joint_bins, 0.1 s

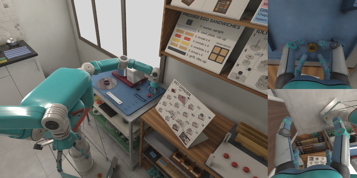R joints 9 147 9 107 -31 87 109, 315 -366 396, 0 0 -100, 0 100 0, 126, tips 0 -73 123, 72 0 123, 0 72 123, -72 0 123. L joints 61 68 -70 56 -86 75 107, 522 550 27, 0 0 -100, -29 96 0, 46, tips 0 30 123, 29 0 124, 0 -30 123, -30 0 123. Torso joints 418. Base. Camera 667 -666 1035, -21 75 -63, 96 27 0

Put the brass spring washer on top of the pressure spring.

128 128 128 128 128 128 128 255 128 128 128 128 128 128 128 128 128 128 128 128 127 126 128 126 128 127 127 93 128 128 128 128 128 128 128 128 128 128 128 128 128 128 128 128
